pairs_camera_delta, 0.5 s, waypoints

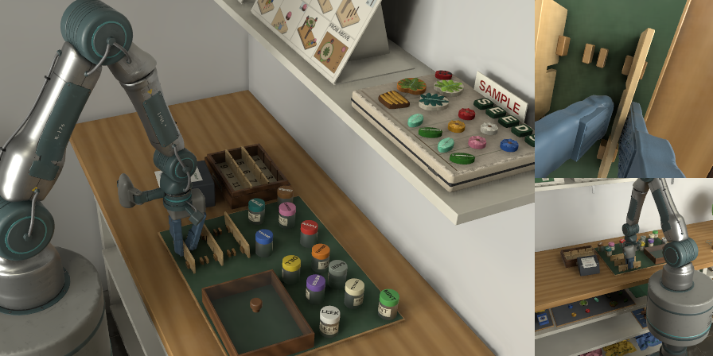R -205 168 1851, 0 83 55, -91 23 -35, 12. Base. Camera 1201, 1 -83 -56

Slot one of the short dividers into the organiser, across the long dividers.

position x=+1 y=+0 z=+1 grip=-11 | base forward=+0 left=+0 turn_left=+0.0
